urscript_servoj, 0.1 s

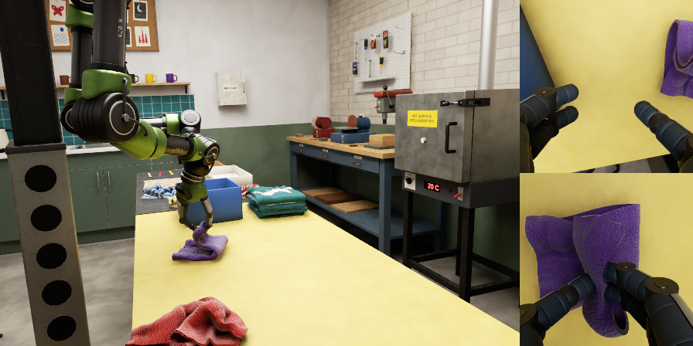R joints -32 -18 97 24 -89 64, 278 -79 878, 21 -13 -97, 81 -54 24, 3, tips 0 -19 143, 12 0 146, -12 2 147. L joints -15 -16 107 38 -97 72, 328 86 952, 10 -3 -99, -55 -84 -3, 52, tips 0 35 146, 12 -34 147, -12 -34 147. Torso joints 840. Base. Camera -122 -1122 1227, 49 85 -17, 86 -51 -4
servoj([-0.5671, -0.3218, 1.6984, 0.4150, -1.5608, 1.1097]) # right
rq_move(249) # right
set_thumb([0.000, -0.019, 0.143]) # right
set_index([0.012, 0.000, 0.146]) # right
set_middle([-0.012, 0.002, 0.147]) # right
servoj([-0.2576, -0.2878, 1.8642, 0.6643, -1.6972, 1.2542]) # left
rq_move(150) # left
set_thumb([0.000, 0.035, 0.146]) # left
set_index([0.012, -0.034, 0.147]) # left
set_middle([-0.012, -0.034, 0.147]) # left
set_torso([0.840])
set_base([0.000, 0.000, 0.0000])

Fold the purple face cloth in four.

servoj([-0.5758, -0.3242, 1.6961, 0.4132, -1.5499, 1.1193]) # right
rq_move(255) # right
set_thumb([0.000, 0.002, 0.133]) # right
set_index([0.012, -0.018, 0.135]) # right
set_middle([-0.012, -0.017, 0.135]) # right
rq_move(148) # left
set_index([0.012, -0.035, 0.146]) # left
set_middle([-0.012, -0.035, 0.147]) # left
